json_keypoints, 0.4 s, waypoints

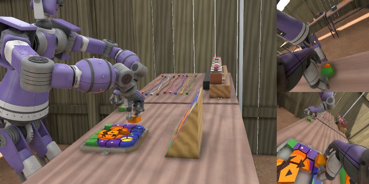R 478 -79 915, 1 0 -100, 18 98 0, 20, tips 17 22 107, 17 70 108, 6 44 63, -10 42 56. L 299 294 866, 0 0 -100, 93 37 0, 27, tips 17 -18 106, 16 -76 107, 6 -43 74, -10 -40 66. Base. Camera 801 -1162 1252, -26 94 -20, 97 26 -6
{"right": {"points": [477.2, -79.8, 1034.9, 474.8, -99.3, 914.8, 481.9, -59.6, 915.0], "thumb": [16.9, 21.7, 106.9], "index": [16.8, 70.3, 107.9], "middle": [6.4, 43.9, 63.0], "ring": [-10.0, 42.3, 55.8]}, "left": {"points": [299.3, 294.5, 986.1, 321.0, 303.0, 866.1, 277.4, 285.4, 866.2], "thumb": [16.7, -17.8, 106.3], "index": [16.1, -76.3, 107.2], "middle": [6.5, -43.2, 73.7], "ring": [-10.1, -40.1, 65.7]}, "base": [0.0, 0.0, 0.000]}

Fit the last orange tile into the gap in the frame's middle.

{"right": {"points": [449.7, -122.9, 1012.7, 449.8, -135.6, 892.8, 450.0, -110.7, 892.7], "thumb": [17.0, 32.7, 102.9], "index": [18.4, 58.4, 103.3], "middle": [6.3, 43.9, 62.9], "ring": [-10.0, 41.9, 56.3]}, "left": {"points": [299.5, 294.5, 986.4, 321.2, 303.1, 866.4, 277.6, 285.6, 866.4], "thumb": [16.6, -17.5, 106.1], "middle": [6.5, -43.3, 73.8], "ring": [-10.1, -40.0, 65.3]}, "base": [0.3, 0.3, 0.000]}
